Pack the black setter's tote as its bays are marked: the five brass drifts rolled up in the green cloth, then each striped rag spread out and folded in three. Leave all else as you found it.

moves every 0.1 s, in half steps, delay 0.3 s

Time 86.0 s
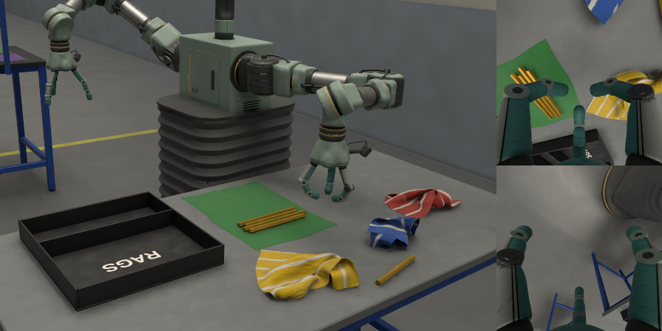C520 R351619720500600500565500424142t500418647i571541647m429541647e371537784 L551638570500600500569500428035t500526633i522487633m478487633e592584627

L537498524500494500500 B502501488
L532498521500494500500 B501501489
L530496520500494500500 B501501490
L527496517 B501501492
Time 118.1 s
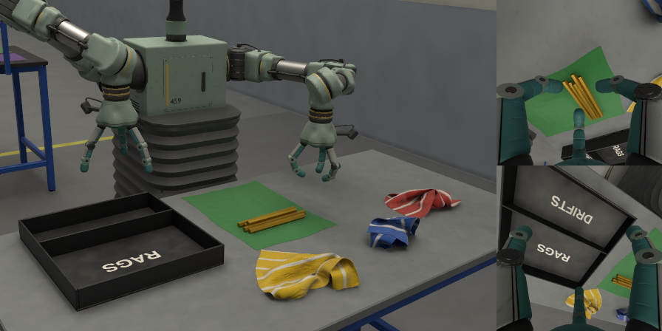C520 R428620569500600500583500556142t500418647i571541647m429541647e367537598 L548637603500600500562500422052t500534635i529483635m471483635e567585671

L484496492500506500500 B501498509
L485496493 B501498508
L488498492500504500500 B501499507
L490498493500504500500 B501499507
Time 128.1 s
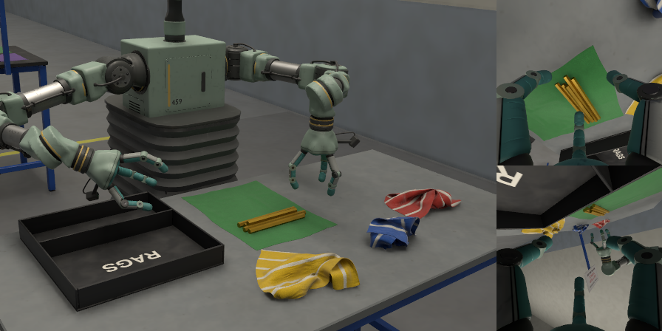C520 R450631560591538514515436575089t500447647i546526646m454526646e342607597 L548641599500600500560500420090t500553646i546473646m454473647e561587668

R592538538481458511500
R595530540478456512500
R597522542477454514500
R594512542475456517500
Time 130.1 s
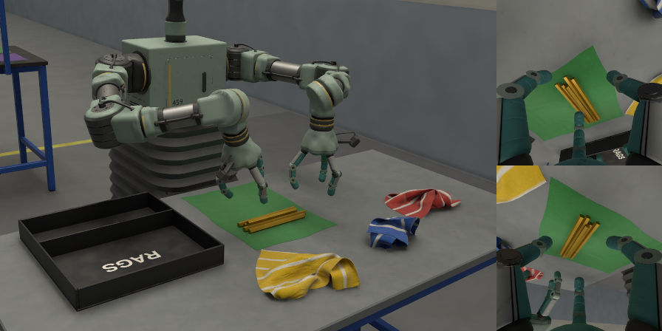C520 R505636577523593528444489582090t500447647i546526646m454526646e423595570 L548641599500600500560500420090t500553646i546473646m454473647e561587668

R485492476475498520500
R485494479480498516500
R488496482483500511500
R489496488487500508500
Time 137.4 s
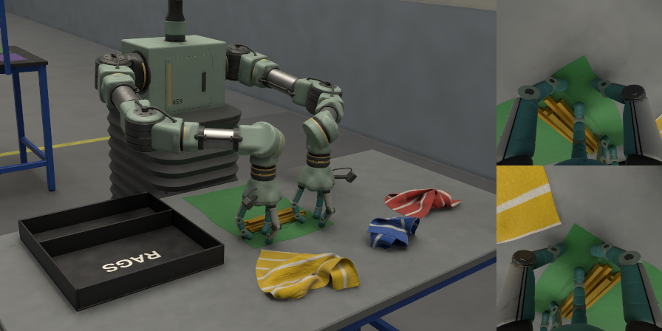C520 R512663569500600499441501581042t500469647i524514646m476514646e442601576 L548663594501600499559499419041t500530647i524486646m475486646e557600665

hold
Rt500497500
Rt500498500i502501501 Lm498499501
Rm498501501
Rt500499500
Lt500503501
Rt500500501 Li503499501
Rt500501500 Lt500503500
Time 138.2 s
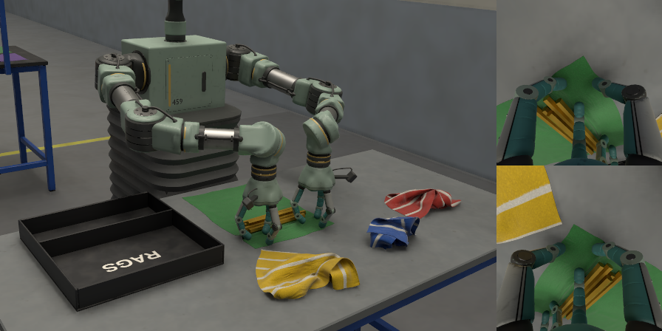C520 R512663569500600499441501581045t500468647i526515646m474515646e442601577 L548663594501600499559499419044t500531647i526485646m475485647e557600665

Rt500503499
Li502499501
Ri502500501 Lt500501500m497499500
hold
Lm497499501
Lt500500501
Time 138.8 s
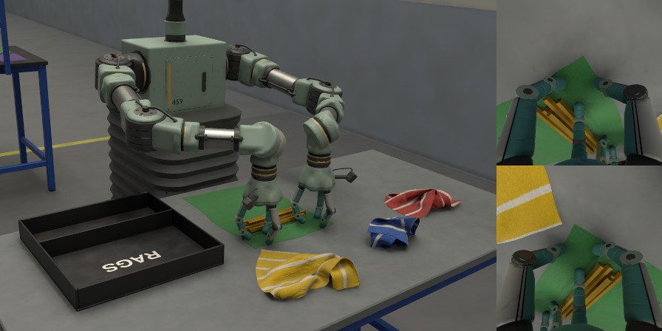C520 R512663569500600500441500581044t500470646i526515647m474515647e442601577 L548663594500600499559499419045t500532647i526485646m474485646e557600665

Ri501500501 Lt500499501
Rm499500500
Rt500505499i494496498m507496498 Lt500499500
R498502503t500502500i498499500m502499500 L497504505
Rt500505498i492495497m508495497 Li502499501
Rt500510497i487492495m514492495
R499502502t500511496i486492494m515492494 L499504504
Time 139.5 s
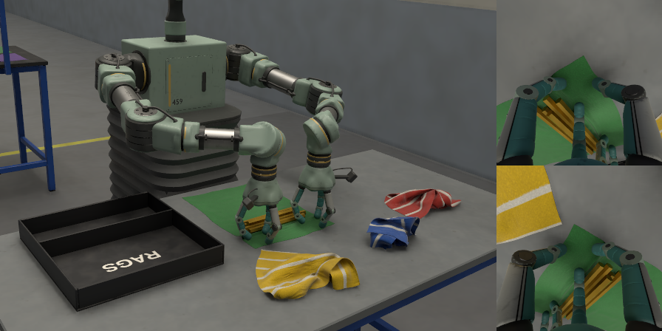C520 R512663569500600500441500581042t500471646i525515646m475515646e442601577 L548663594501600499559499419045t500531647i526485647m474485647e557600665

R499500502t500507498i491495497m509495497 Lt500499499
R499500502t500492504i511506505m489506505 Lm499499500
R499498502 L499498502
Rt500490503
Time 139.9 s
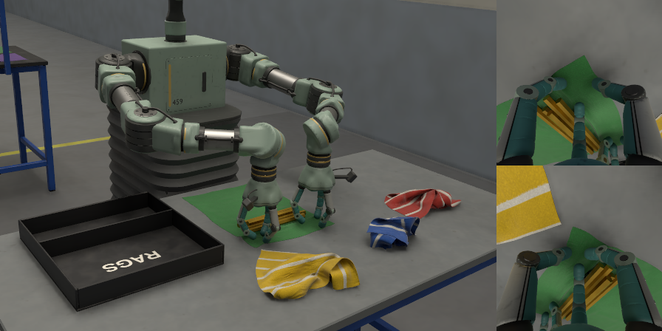C520 R512664569500600500441500581017t500481643i513507642m487507642e442601576 L548663594500600499559499419044t500530647i526485647m474485647e557600665

Rt500492502i507505502m493505502 L499498502
Rt500493502i506504502m494504502 Lm501500500
R498502503t500494502i506504502m493504502
R498502503i506504502
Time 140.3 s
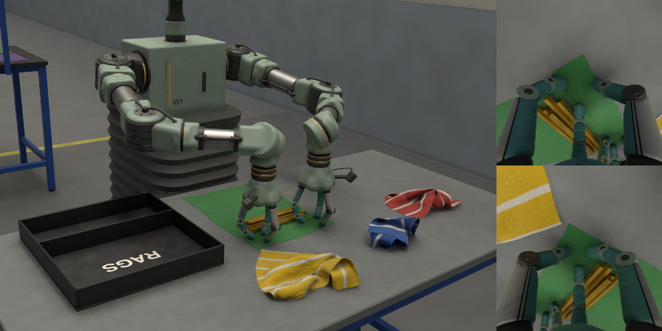C520 R512664569500600499441501581030t500476646i520511645m480511645e442601576 L548663594500600500559499419044t500529646i526485647m473485647e557600665

Ri506504502m494504502
Li501500501
Rt500496501i506503501
Rm495503501
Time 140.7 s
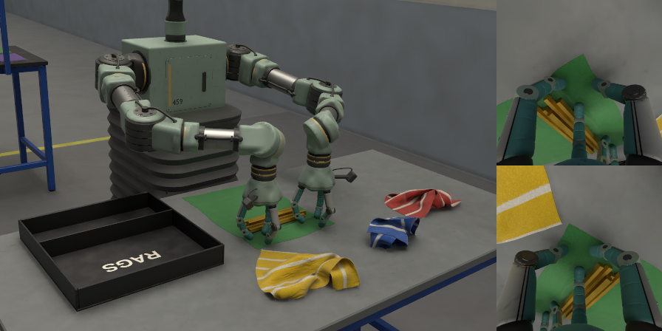C520 R512663569500600499441501581037t500473647i522513646m477513646e442601576 L548663594500600500559499419044t500529646i526485647m474485647e557600665

Ri505503501
Rt500497501 Li501499500
hold
Ri503502502
Rt500498501
Rm497502502 Li501500500
Ri503501502
Rm499501501
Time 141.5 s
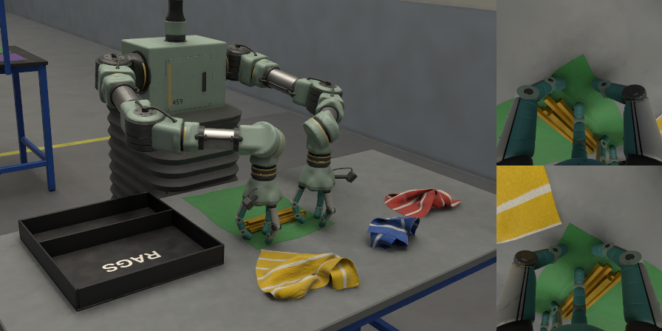C520 R512663569500600499441501581042t500471647i525514646m475515646e442601576 L548663594500600500559499419043t500529646i526485647m474485647e557600665

Ri502501501m499500501
Rt500500499
hold
Rt500501499m500500501
Rt500502500i501501501
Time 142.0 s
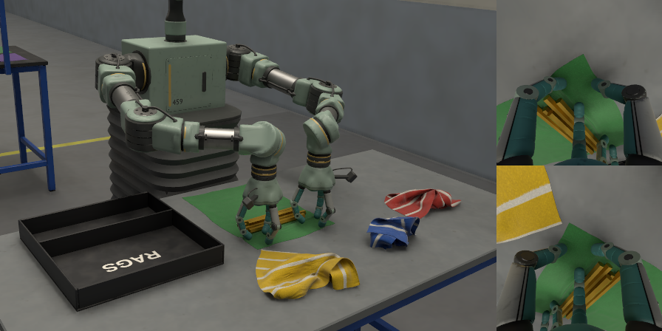C520 R512663569500600499441501581043t500470648i525514647m475515647e442601576 L548663594500600500559499419043t500529646i526485647m474485647e557600665

Ri501500500m500499500
hold
Rm500499500
Ri500501500
Ri500500501 Li500500499
Rm501500500
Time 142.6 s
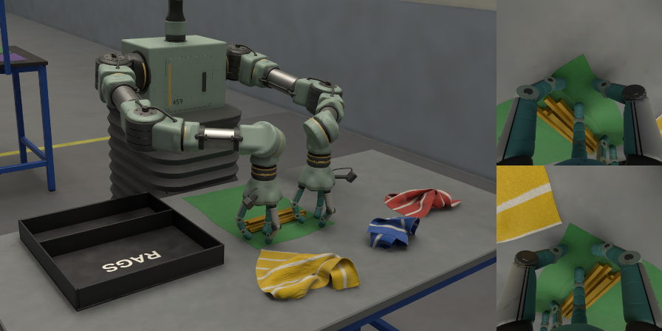C520 R512663569500600500441500581041t500472647i525514647m475514647e442601576 L548663594500600500559499419043t500529646i526485647m474485647e557600665

Ri499500500
hold
Li500500501
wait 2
Rm501499500
hold
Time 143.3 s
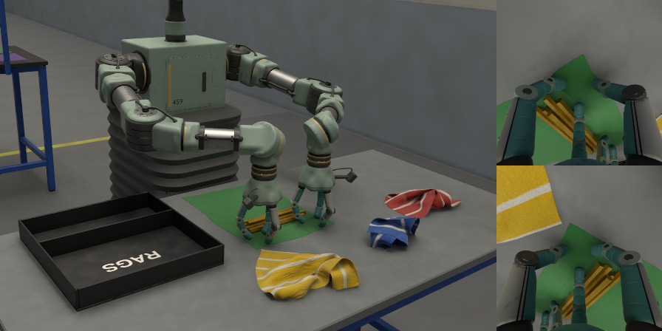C520 R512663569500600500441500581040t500472647i524514647m476514647e442601576 L548663594500600499559499419043t500529646i526485646m474485647e557600665

hold
hold
Ri499500500
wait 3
Rt500500499
Ri500500501m501500500
hold
Rm500501500
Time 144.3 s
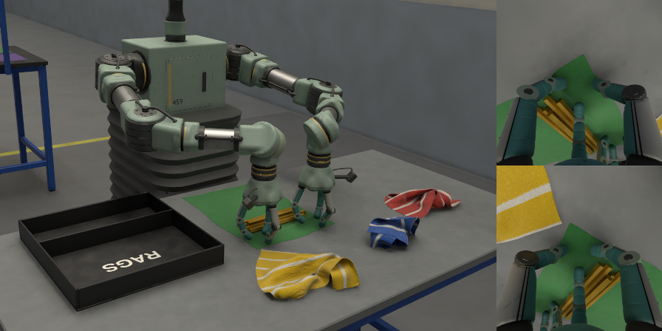C520 R512663569500600500441500581038t500473646i523514646m476513646e442601576 L548663594500600500559499419043t500529646i526485647m474485647e557600665

Rt500500501
Ri501500501
hold
hold
hold
Ri502500501
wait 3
Rm501500501
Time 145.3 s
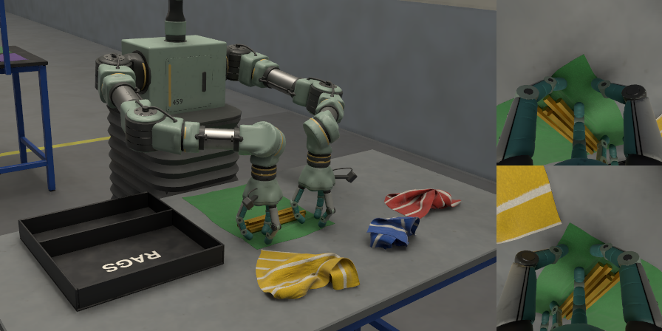C520 R512663569500600499441500581038t500473647i523514647m476514646e442601576 L548663594500600500559499419043t500529646i526485647m474485647e557600665

hold
Ri503500501
hold
Ri502500500 Lt500501500
Rt500501500 L499502502
Ri501500500 L499504502
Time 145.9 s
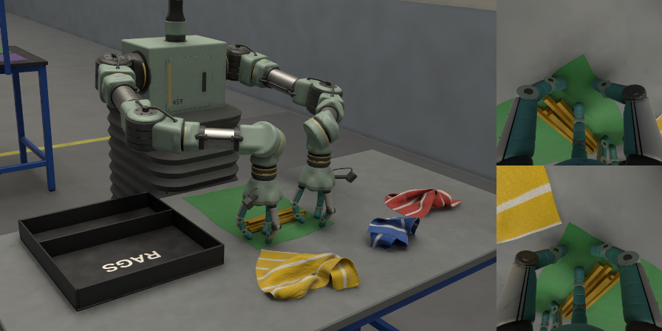C520 R512663569500600500441500581038t500473647i524514647m477513647e442601576 L548663594500600500559499419043t500529646i526485647m474485647e557600665

L499506502i501499499
Li501499500m499500500
hold
Rt500505500i496498500m505497500 Lt500496501i497502501m503502501
R497506501
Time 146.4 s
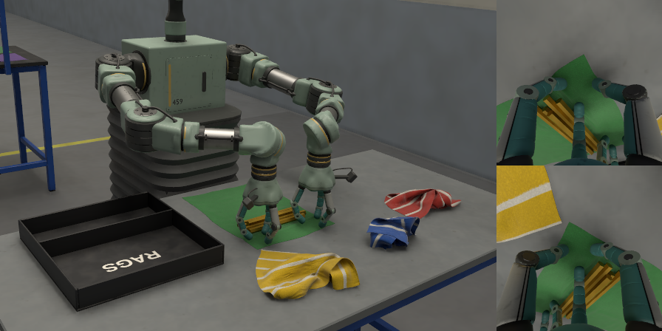C520 R512663569500600500441500581038t500473647i524513647m477513647e442601576 L548663594500600499559499419044t500530646i526485646m474485646e557600665

Rt500506500i495498500 Lt500496500
Rt500506500i495498500m501500500 Lt500494500i496502500m505503500
Rt500505500i496498500 L501504503t500494500i496502500m505503500
Rt500505500i496498500 Li496502500m503501500
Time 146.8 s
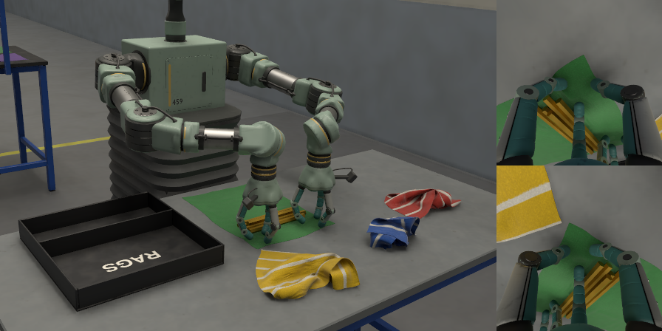C520 R512663569501600500441500581032t500477647i522512647m479512647e442601576 L548663594500600499559499419040t500527647i524486646m475486647e557600664

R497504501t500505500i496498500 Lt500495500i496502500m501500500
R497504501t500505500i496498500 L502506504t500495500i496502500
Rt500505500i496497500 Lt500495500i496503500
Rt500505500i496497500 Lt500495500i496503500
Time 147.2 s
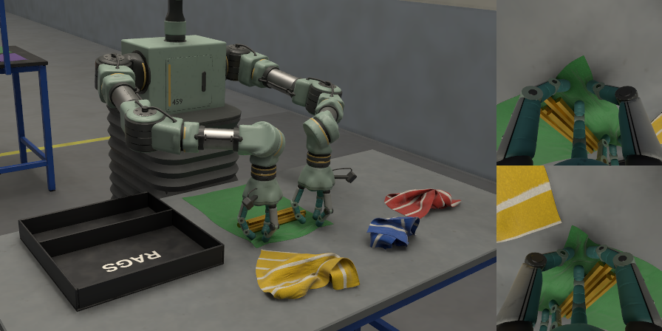C520 R512663569501600500441501581025t500483647i517510646m479512647e442601576 L547663594500600499559500419031t500521647i520488647m477487647e557600664

Rt500505500i496497500 L501504503t500495500i496503500
Rt500505500i496497500 Lt500495500i496502500
Rt500505500i496497500 Lt500495500i496502500
Rt500505500i496497500 Lt500495500i496502500
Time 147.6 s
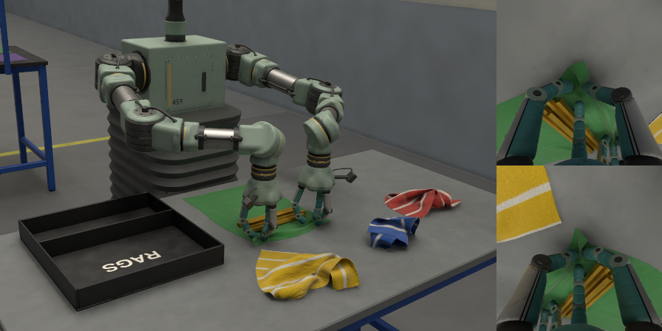C520 R512663569501600500441501581017t500490647i513507647m478512647e442601576 L547663594500600499559499419024t500515647i516491647m476487647e557600665

Rt500505500i495497500 Lt500495500i496502500
Rt500505497i493495496m507496497 Lt500495500i496503500
Rt500516490i481488487m519489490 Lt500495500i496503500
Rt500525483i471482476m529483482 Lt500495500i495503500
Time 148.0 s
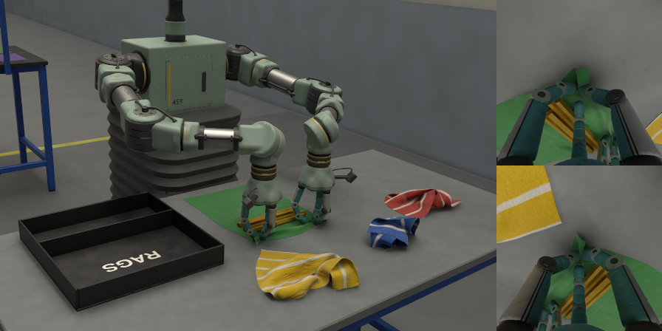C520 R512663569501600500441501581011t500494647i510506647m479512647e442601576 L547663594500600499559499419017t500509647i512493647m476487647e557600665

Rt500527482i468480473m527485482 Lt500494497i493505496m508504497
Rt500526482m523487484 Lt500484490i481512486m520512490
Rm522487484 Lt500475483i470519476m530517482
Ri469479473 Lt500474482i468520473m527516482
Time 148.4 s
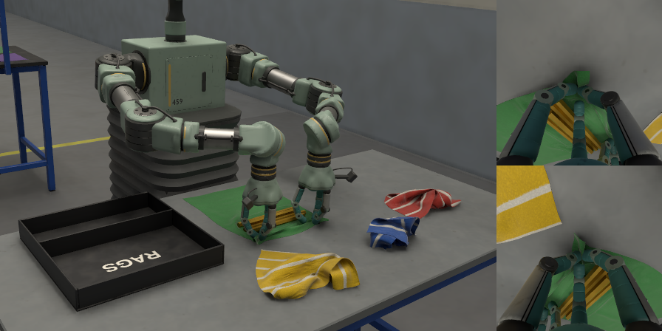C520 R512663569500600499441501581002t500496647i508507647m489506643e442601576 L548663594500600499559499419012t500505648i509493648m477487647e557600664

Lm517510488
Li473520475m516510488
hold
L498504503
